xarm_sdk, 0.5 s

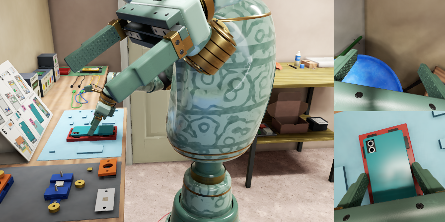R 450 -128 36, 49 8 -87, 16 -99 0, 80. L 203 610 451, 70 52 -50, 61 -79 2, 110. Base. Camera 113 918 531, 4 -93 -37, -100 -4 1
right.set_servo_cartesian([449.9, -127.7, 35.5, -179.8, -30.0, 8.9])
right.set_gripper_position(616)
left.set_servo_cartesian([202.9, 609.7, 451.2, 177.2, -60.1, 39.9])
left.set_gripper_position(850)
base.move(0.0, 0.0, 0.0)

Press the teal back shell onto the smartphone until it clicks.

right.set_servo_cartesian([452.1, -127.3, 47.0, -179.8, -30.0, 8.9])
right.set_gripper_position(384)
left.set_servo_cartesian([202.9, 609.7, 451.1, 177.1, -60.2, 39.9])
